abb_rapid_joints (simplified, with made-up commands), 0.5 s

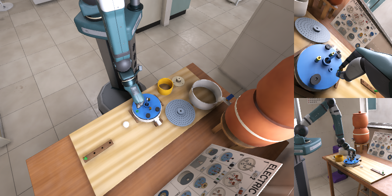R joints -40 47 128 -32 -4, 398 303 95, 3 -3 -100, 72 69 0, 3, tips 15 32 125, 16 54 126, 7 45 64. Torso joints 728. Base. Camera 732 419 748, -51 -10 -86, -23 97 2
MoveAbsJ [-40.2,47.3,128.0,-32.5,-4.2], v10, fine, tool0;
g_MoveTo 2.7;
Set_thumb [14.8,31.8,124.6];
Set_index [16.1,54.4,126.0];
Set_middle [6.7,44.8,64.4];
Set_torso [728.0];
Set_base [0.0,0.0,0.0];

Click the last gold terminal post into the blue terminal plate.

MoveAbsJ [-42.6,47.7,128.7,-33.4,-3.6], v50, fine, tool0;
g_MoveTo 0.0;
Set_thumb [15.9,38.5,123.2];
Set_index [17.4,45.9,123.2];
Set_middle [6.7,44.8,64.2];
